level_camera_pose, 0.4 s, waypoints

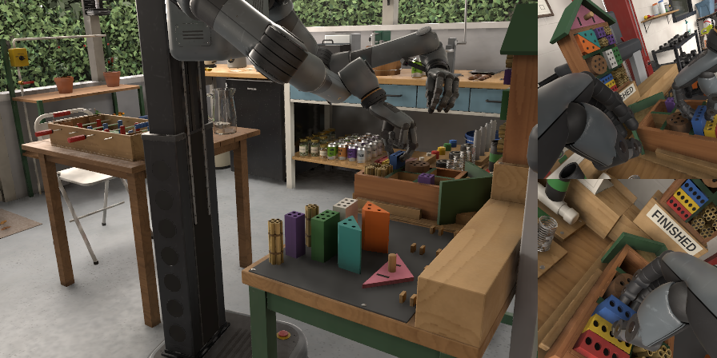R 313 325 1231, 0 100 -1, 82 -1 -58, 16, tips 17 30 124, 25 63 125, 6 62 125, -13 42 62. L 439 230 1365, -27 85 -46, -19 42 89, 10, tips 17 -34 123, 25 -60 124, 6 -60 125, -14 -60 121. Base. Camera 441, -1 29 96, 100 3 0
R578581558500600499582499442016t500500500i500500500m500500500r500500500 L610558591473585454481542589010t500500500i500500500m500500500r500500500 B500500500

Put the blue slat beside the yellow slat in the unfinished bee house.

R578581558500600499582499442019t500498500i500501500m500502500 Li500500501m500499500
